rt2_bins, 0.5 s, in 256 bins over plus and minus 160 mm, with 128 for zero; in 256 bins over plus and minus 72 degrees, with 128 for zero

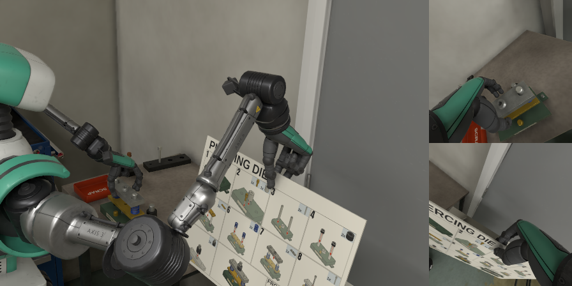R 443 -439 403, -18 -1 -98, 98 2 -18, 0, tips 16 39 124, 25 50 126, 7 51 124, -10 43 56, -22 42 51. L 419 165 102, 2 0 -100, -100 0 -2, 56, tips 15 -11 124, 24 -82 125, 6 -81 126, -10 -42 59, -22 -41 54. Base. Camera -213 -1112 907, 55 73 -42, 81 -58 4

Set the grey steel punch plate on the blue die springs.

0 128 128 128 128 128 128 255 128 128 128 128 128 128 128 128 128 128 128 128 128 128 128 128 129 148 128 128 128 108 128 127 128 128 128 128 128 128 128 128 130 131 128 129 129 128 128 128
